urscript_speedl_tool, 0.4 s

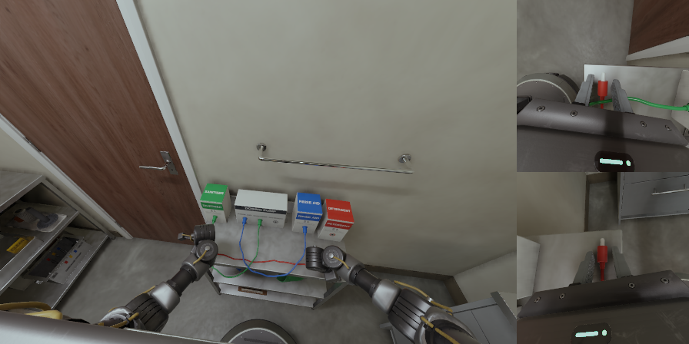R 351 857 256, 67 74 3, 5 0 -100, 32. L -269 848 340, -31 95 9, 30 0 95, 32. Base. Camera 880, 0 70 71, 100 0 0

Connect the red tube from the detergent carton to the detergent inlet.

speedl(in_tool([-0.003, 0.001, 0.007, 0.00, 0.01, 0.00]), a=5) # right
rq_move(254) # right
speedl(in_tool([-0.040, 0.004, 0.009, 0.00, 0.58, 0.00]), a=5) # left
rq_move(181) # left
set_base([0.000, 0.000, 0.000])
